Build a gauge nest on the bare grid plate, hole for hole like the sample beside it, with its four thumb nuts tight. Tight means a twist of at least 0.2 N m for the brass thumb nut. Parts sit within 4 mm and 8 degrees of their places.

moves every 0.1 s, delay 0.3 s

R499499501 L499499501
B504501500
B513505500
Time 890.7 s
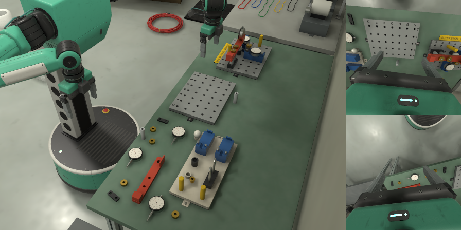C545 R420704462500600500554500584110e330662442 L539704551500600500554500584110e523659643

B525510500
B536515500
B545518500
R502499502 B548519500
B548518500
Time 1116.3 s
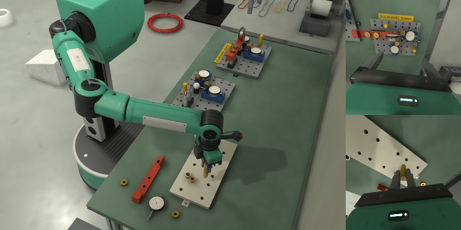C545 R528735420499600500533500406017e436671439 L599694624500600500554500584110e544665695

R509493551
R509493550
R509493550
R509493551
R509492551
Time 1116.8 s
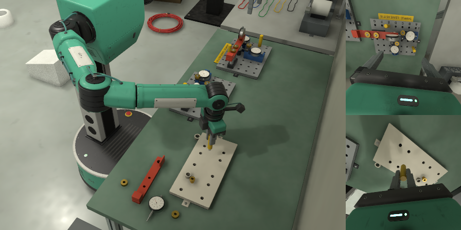C545 R534732448500600500533500405017e440667441 L599694624500600500554500584110e544666695

R509492550
R509493551
R509494550e524493518
R509493550e525493520
R509493550
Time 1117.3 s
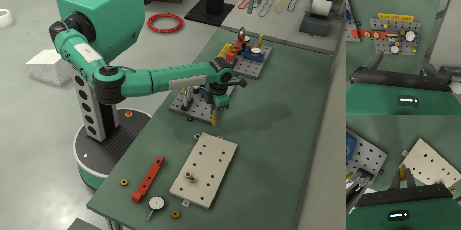C545 R540728476500600500533500405017e450664447 L599694624500600500554500584110e544666695

R508493550
R509492551
R509493551
R509493551
R509494550
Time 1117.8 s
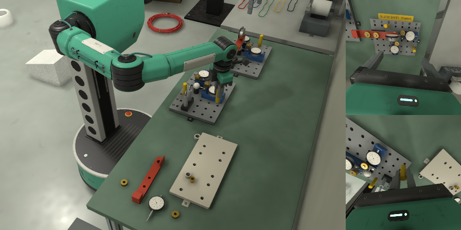C545 R546725504500600500533500405017e463661457 L599694624499600500554500584110e544665695

R509496550
R509499550
R509504550
R508510548
R507519543
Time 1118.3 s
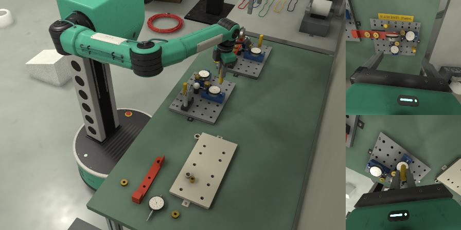C545 R552722532499600500533500405017e477660473 L599694624500600500554500584110e544665695

R506526536
R503529523
R501527512
R500520504
R499512501
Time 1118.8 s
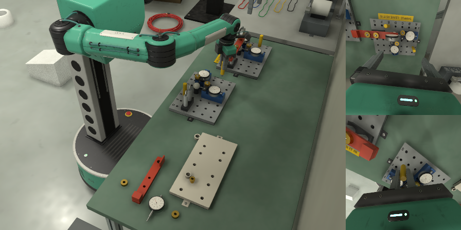C545 R557732556499600500533500406017e488665492 L599694624500600500554500584110e544665695

R498505500
R498501500
hold
hold
hold
